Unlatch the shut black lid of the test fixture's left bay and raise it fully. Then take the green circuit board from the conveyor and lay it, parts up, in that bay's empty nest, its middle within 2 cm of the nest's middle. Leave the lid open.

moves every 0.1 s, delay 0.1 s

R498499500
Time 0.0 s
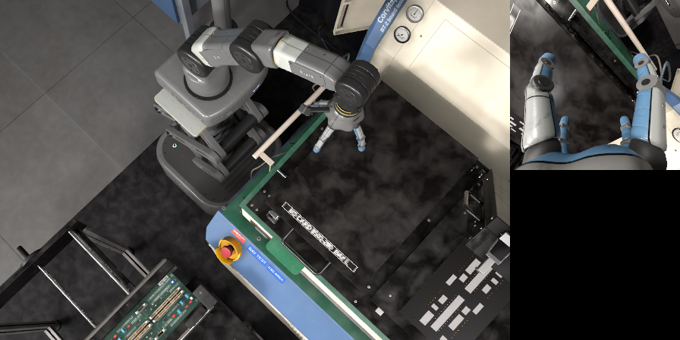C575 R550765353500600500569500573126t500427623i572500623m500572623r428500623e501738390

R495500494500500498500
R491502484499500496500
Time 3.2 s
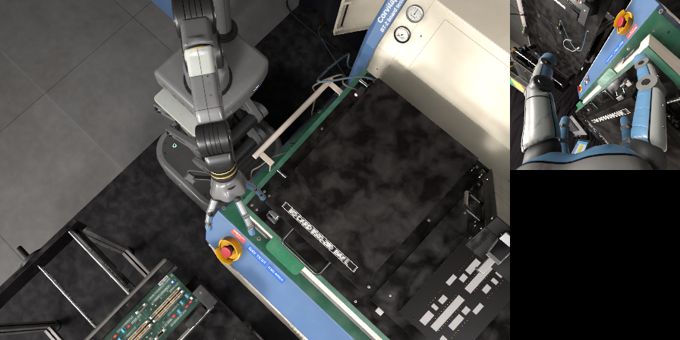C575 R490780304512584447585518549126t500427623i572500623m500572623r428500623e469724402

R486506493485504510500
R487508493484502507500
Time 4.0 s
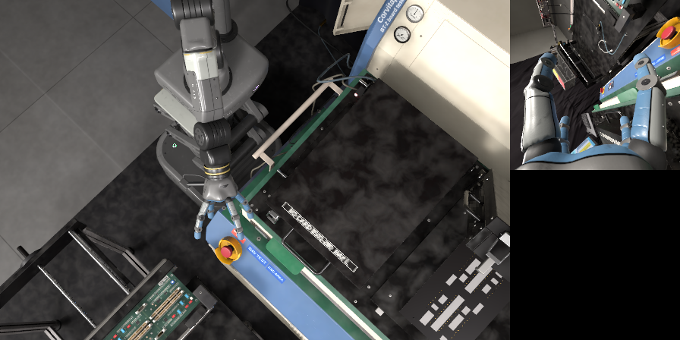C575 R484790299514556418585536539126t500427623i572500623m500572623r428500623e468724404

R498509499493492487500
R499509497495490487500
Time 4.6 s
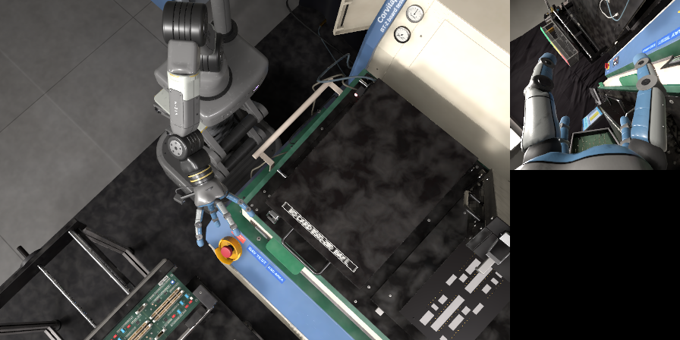C575 R485797299544543421582516555126t500427623i572500623m500572623r428500623e464726395

R509515510507488492500
R514516504504489494500
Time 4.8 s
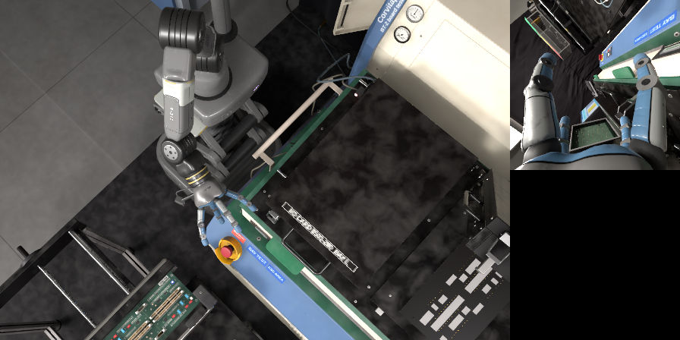C575 R487801303557543430576504564126t500427623i572500623m500572623r428500623e462728390

R517514497501492497500
R517509491500495499500
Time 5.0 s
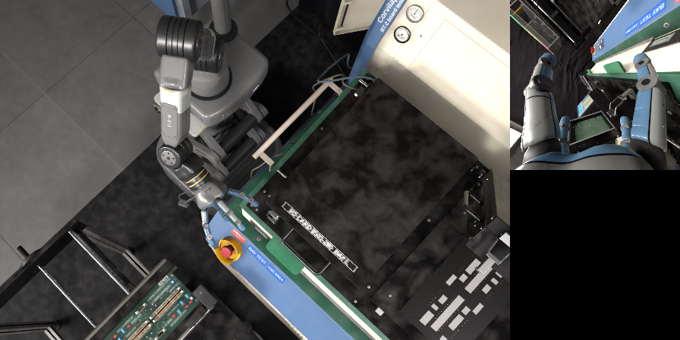C575 R490804304562543435572500569126t500427623i572500623m500572623r428500623e461729387

R515505489
R512502490500499500500
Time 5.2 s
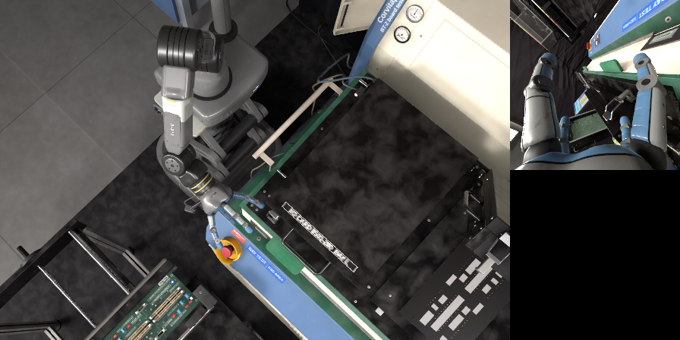C575 R495806301565542437569500572126t500427623i572500623m500572623r428500623e462732382

R509501490
R507501489
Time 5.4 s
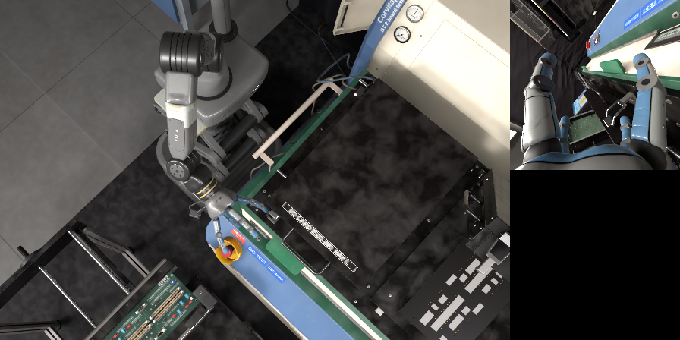C575 R497807299566543438569500573126t500427623i572500623m500572623r428500623e463733380

R502501490
R496500491
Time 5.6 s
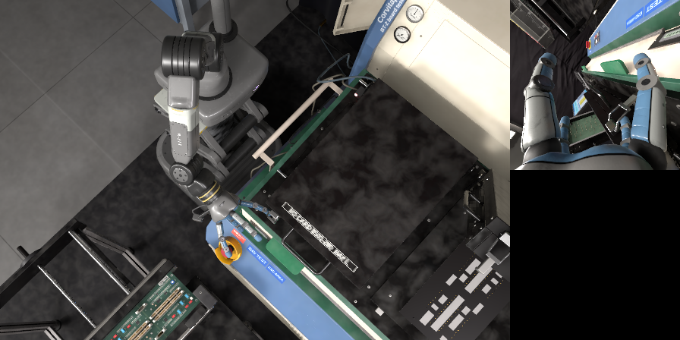C575 R499807296566543438569500573126t500427623i572500623m500574622r428500623e464734379

R492499491
R492499491m500493503
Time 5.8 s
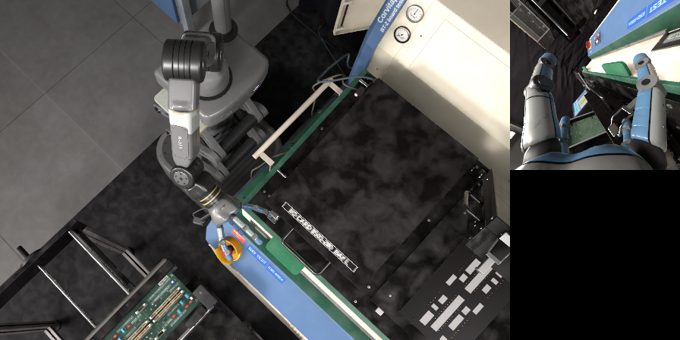C575 R498808295566543438568500573126t500427623i572500623m500580620r428500623e463735378

R493500493m500488505
Rm500488505
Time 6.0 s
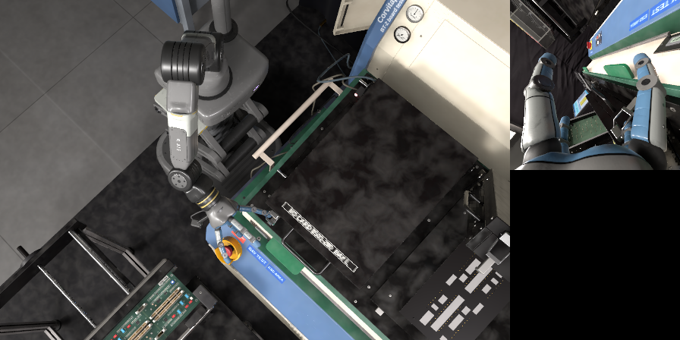C575 R497808293566543438568500573126t500427623i572500623m500581619r428500623e463735377

R497499498m500485506
Rm500484507
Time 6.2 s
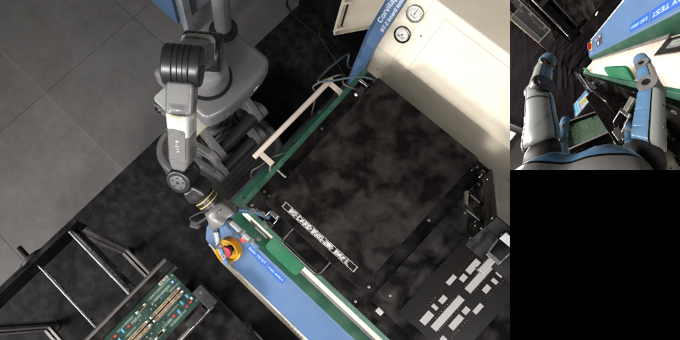C575 R497808293566543438568500573126t500427623i572500623m500581619r428500623e462735377

Rm500482508
R495498502m500481508
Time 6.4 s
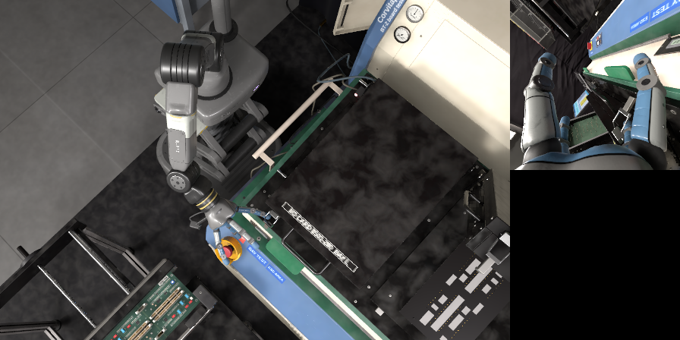C575 R497808293566543438568500573126t500427623i572500623m500580619r428500623e462735377

R493497510m500479508
R488495509498499500500m500480507
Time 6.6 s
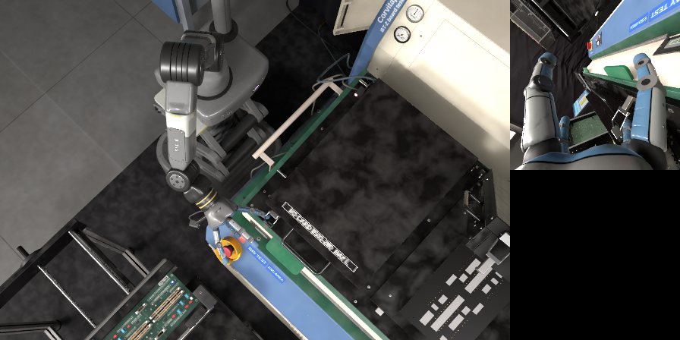C575 R496808295566543438568500573126t500427623i572500623m500575622r428500623e462734378

R481493501494496501500m500483505
R479492490491493502500m500491503
